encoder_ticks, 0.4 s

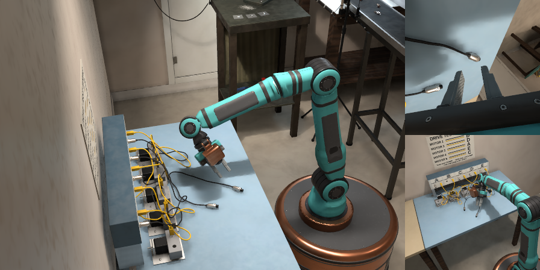R joints 5 6 103 31 101 -101, 609 61 74, -42 54 -73, -91 -19 38, 31. Base. Camera 1071 1379 1283, -22 -77 -59, -95 31 -4
2108,2117,3220,2395,3202,895,31,0,0,2048

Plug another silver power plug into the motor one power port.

2107,2128,3234,2416,3220,533,31,0,0,2048
